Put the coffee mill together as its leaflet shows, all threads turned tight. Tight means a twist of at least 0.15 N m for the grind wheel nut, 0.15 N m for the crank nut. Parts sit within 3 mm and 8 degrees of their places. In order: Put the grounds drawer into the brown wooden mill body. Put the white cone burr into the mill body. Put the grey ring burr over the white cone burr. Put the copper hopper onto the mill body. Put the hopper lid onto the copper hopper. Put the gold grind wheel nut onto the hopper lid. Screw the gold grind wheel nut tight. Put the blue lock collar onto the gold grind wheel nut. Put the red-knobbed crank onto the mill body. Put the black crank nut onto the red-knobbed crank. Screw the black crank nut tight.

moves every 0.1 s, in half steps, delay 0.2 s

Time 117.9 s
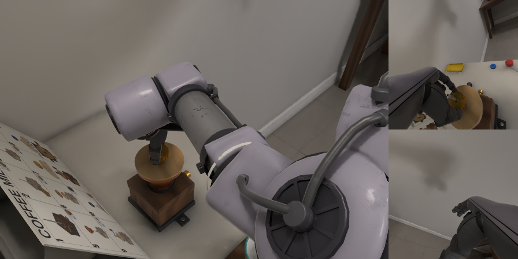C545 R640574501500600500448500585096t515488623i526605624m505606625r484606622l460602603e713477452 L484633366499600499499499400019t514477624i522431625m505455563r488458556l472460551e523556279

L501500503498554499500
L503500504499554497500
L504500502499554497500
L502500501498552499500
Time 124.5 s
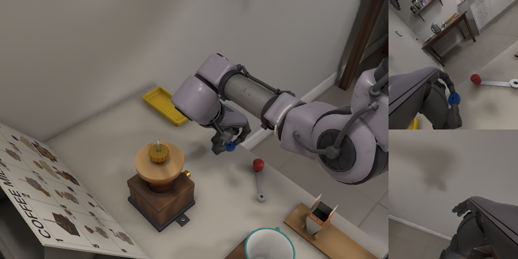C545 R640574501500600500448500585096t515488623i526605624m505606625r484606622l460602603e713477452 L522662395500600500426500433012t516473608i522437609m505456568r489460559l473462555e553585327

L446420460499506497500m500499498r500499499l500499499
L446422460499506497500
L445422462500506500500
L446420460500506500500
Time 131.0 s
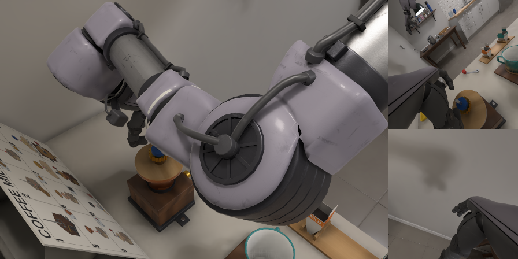C545 R640574501500600500448500585096t515488623i526605624m505606625r484606622l460602603e713477452 L485626367500600500417500444025t516481608i523426609m505457574r489460566l473463559e514560297

Lt500502504i500496506m500500504
Lt499509512i501487514m500495523
Lt499521515i502476514m500472543
Lt500525510i502478508m500448542
Lt500520502i501484500m500446524
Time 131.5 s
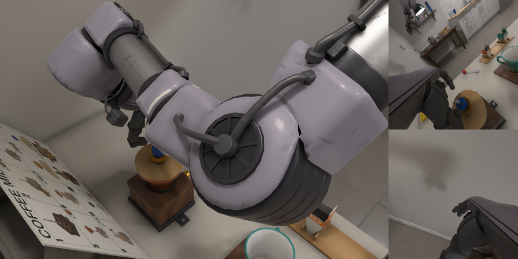C545 R640574501500600500448500585096t515488623i526605624m505606625r484606622l460602603e713477452 L485626367500600500417500444031t515484614i524420618m505457583r489460566l473463559e514560297

Li501494499m500468506
Lt500505499m500485500
hold
hold
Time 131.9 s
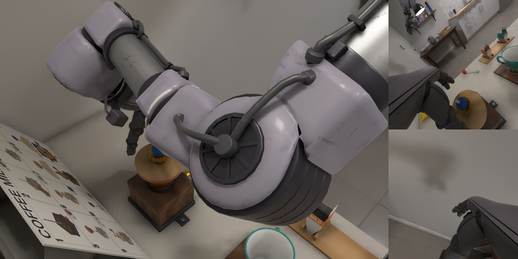C545 R640574501500600500448500585096t515488623i526605624m505606625r484606622l460602603e713477452 L485626367500600500417500444096t515510623i526395624m505400625r489460566l473463559e514560297

hold
L522510493500496500500t500498501i500501501m500502500
L548520487500492500500t500495501i500505501m500506500
L570530483500488500500t500492501i499508500m500509500
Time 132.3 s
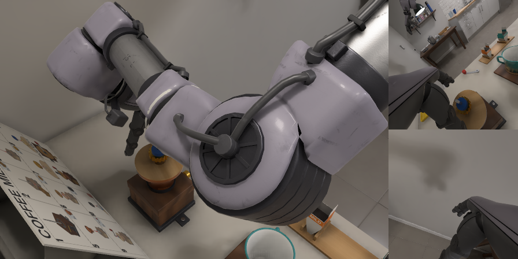C545 R640574501500600500448500585096t515488623i526605624m505606625r484606622l460602603e713477452 L485626367500600500417500444096t515513623i526395624m505394625r489460566l473463559e514560297

L580536486502484501500t500490501i499509500m500510500
L586544500503482499500t500488501i499509500m500510500
L584548517501482498500i499509500m500510500
L576548536500484500500i499510500m500511500
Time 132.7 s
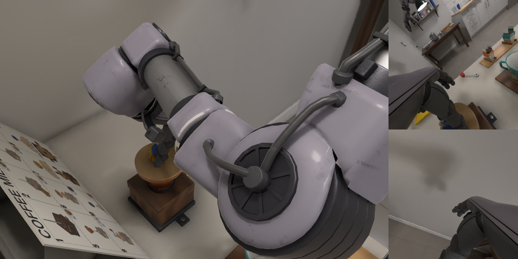C545 R640574501500600500448500585096t515488623i526605624m505606625r484606622l460602603e713477452 L498632364499600500422499437087t515505624i525404625m505403625r489460566l473463559e520561287

L572552544500484500500t500498498i499510500m500511500
L568552547500484500500t500495499i499511500m500511500
L568552547500482500500t500492500i500505500m500505500
L570552548500482500500t500490500i500505500m500504500
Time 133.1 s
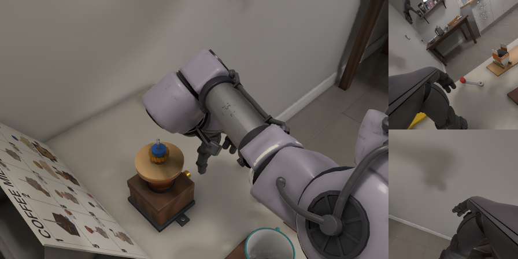C545 R640574501500600500448500585096t515488623i526605624m505606625r484606622l460602603e712477452 L515643371500600500431500428064t515496625i524416625m505417625r489460566l473463559e540573291

L568550547500484500500t500495500i500500501m500501500
L563546544501486503500t500497500i500503500m500503500r500500499l500500499
L556542539501488503500i500502500m500501500r500501500l500500501
L545534530500490500500t500497500r500500501l500500501
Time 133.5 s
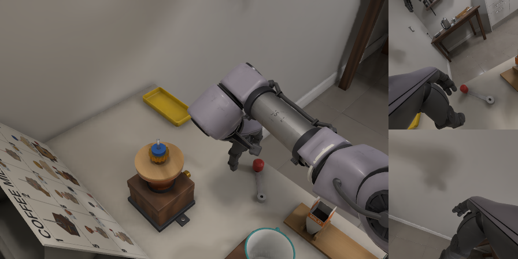C545 R640574501500600500448500585096t515488623i526605624m505606625r484606622l460602603e712477452 L530654381501600500441500419047t515486624i523423626m505424625r489460566l473463559e560583303

L533524524500492500500i500502500m500501500r500500501l500500501
L517512511t500493499i500504499m500503499r500499498l500500498
L505504503500498500500t500498500i500499500m500500501r500500499l500500499
Lt500499500i500498500m500499500
